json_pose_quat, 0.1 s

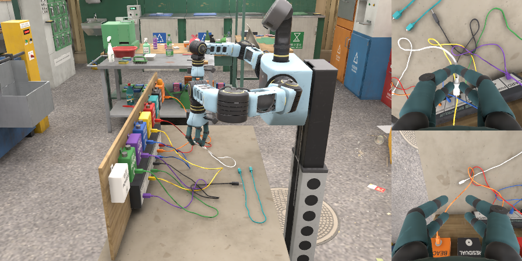R 401 -332 1116, 2 0 -100, 0 100 0, 30, tips 18 -23 131, 19 23 131, -19 23 131, -19 -24 131. L 383 143 1051, 1 -1 -100, 49 87 -1, 0, tips 19 2 130, 19 -7 132, -19 -11 130, -19 11 130. Base. Camera 330 1406 1657, 4 -91 -40, -100 -4 -1
{"right": {"position": [0.401, -0.332, 1.116], "rotation": [0.011, 0.002, 1.000, 0.001], "gripper": 0.030, "thumb": [0.018, -0.023, 0.131], "index": [0.019, 0.023, 0.131], "middle": [-0.019, 0.023, 0.131], "ring": [-0.019, -0.024, 0.131]}, "left": {"position": [0.383, 0.143, 1.051], "rotation": [0.009, 0.253, 0.967, -0.005], "gripper": 0.000, "thumb": [0.019, 0.002, 0.130], "index": [0.019, -0.007, 0.132], "middle": [-0.019, -0.011, 0.130], "ring": [-0.019, 0.011, 0.130]}, "base": [0.000, 0.000, 0.000]}

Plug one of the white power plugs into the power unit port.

{"right": {"position": [0.401, -0.331, 1.116], "rotation": [0.011, 0.002, 1.000, 0.000], "index": [0.019, 0.024, 0.131], "ring": [-0.019, -0.023, 0.131]}, "left": {"position": [0.403, 0.219, 1.073], "rotation": [0.012, 0.200, 0.980, -0.002], "thumb": [0.019, -0.032, 0.100], "index": [0.019, 0.041, 0.077], "middle": [-0.019, 0.036, 0.082], "ring": [-0.019, -0.036, 0.082]}}
